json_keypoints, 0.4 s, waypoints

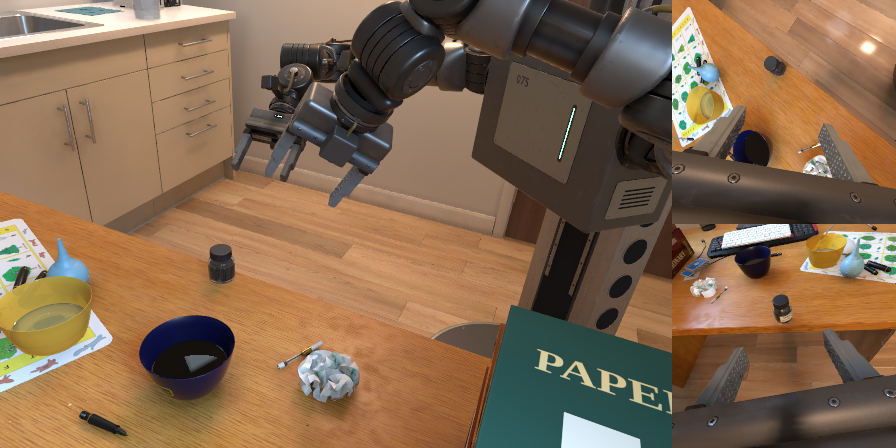R 628 -119 130, 52 69 -50, 82 -57 6, 83. L 630 153 227, 31 -42 -85, -85 28 -45, 81. Camera 814 719 501, -33 -81 -49, -94 34 6
{"right": {"points": [565.5, -202.4, 189.1, 585.8, -89.7, 126.3, 670.3, -148.5, 132.8]}, "left": {"points": [592.5, 203.8, 329.6, 587.4, 167.5, 204.7, 673.0, 139.3, 250.2]}}

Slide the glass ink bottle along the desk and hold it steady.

{"right": {"points": [599.8, -108.7, 106.1, 638.9, 1.6, 49.8, 709.3, -68.1, 49.4]}, "left": {"points": [622.2, 159.9, 260.0, 610.8, 148.7, 131.6, 687.3, 99.9, 165.7]}}
